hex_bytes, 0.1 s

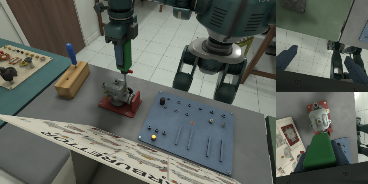R -46 312 450, 0 100 -1, 41 1 91, 42. L 642 256 314, 0 100 0, -93 0 37, 110. Base. Camera 563, 0 73 68, 100 0 0

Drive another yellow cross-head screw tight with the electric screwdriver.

800800800800800800B5A800800800800800800000800800800
